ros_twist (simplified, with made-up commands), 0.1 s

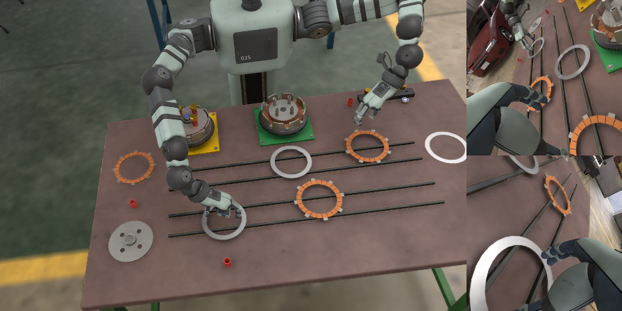R 639 -173 42, 12 -3 -99, 11 99 -1, 74, tips 13 -4 104, 20 83 105, 5 83 105, -8 33 55. L 431 302 159, -1 -1 -100, -50 87 0, 74, tips 13 4 105, 20 -83 105, 5 -82 105, -8 -34 55. Base. Camera 1246 -106 1052, -63 -1 -78, 9 99 -9

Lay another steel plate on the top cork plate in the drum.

right_twist: {linear: {x: -0.004, y: 0.002, z: -0.076}, angular: {x: 0.00, y: 0.00, z: 0.00}}
right_gripper: {position: 0.074}
right_thumb: {thumb_x: 0.000, thumb_y: 0.000, thumb_z: 0.000}
right_index: {index_x: 0.000, index_y: 0.000, index_z: 0.000}
right_middle: {middle_x: 0.000, middle_y: 0.000, middle_z: 0.000}
right_ring: {ring_x: 0.000, ring_y: 0.000, ring_z: 0.000}
left_twist: {linear: {x: 0.000, y: 0.000, z: 0.000}, angular: {x: 0.00, y: 0.00, z: 0.00}}
left_gripper: {position: 0.074}
left_thumb: {thumb_x: 0.000, thumb_y: 0.000, thumb_z: 0.000}
left_index: {index_x: 0.000, index_y: 0.000, index_z: 0.000}
left_middle: {middle_x: 0.000, middle_y: 0.000, middle_z: 0.000}
left_ring: {ring_x: 0.000, ring_y: 0.000, ring_z: 0.000}
cmd_vel: {linear: {x: 0.000, y: 0.000}, angular: {z: 0.00}}
